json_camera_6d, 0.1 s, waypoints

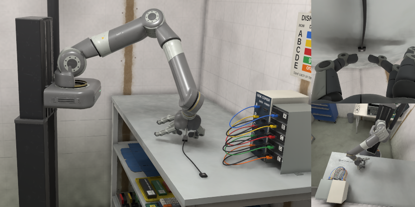R 132 140 1753, -3 55 83, -98 -19 9, 26, tips 0 -26 158, 30 122 159, 0 23 161, -30 124 157. Base. Camera 613, 5 -97 -26
{"arm": {"position": [0.132, 0.140, 1.753], "rotation": [-0.212, 0.812, -0.543, -0.977, -0.192, 0.095], "gripper": 0.026, "thumb": [0.000, -0.026, 0.158], "index": [0.030, 0.122, 0.159], "middle": [0.000, 0.023, 0.161], "ring": [-0.030, 0.124, 0.157]}, "base": [0.000, 0.000, 0.000]}

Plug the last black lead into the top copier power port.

{"arm": {"position": [0.131, 0.158, 1.759], "rotation": [-0.215, 0.816, -0.536, -0.976, -0.197, 0.092], "gripper": 0.026, "thumb": [0.000, -0.026, 0.158], "index": [0.030, 0.126, 0.156], "middle": [0.000, 0.023, 0.161], "ring": [-0.030, 0.124, 0.157]}, "base": [0.000, 0.000, 0.000]}
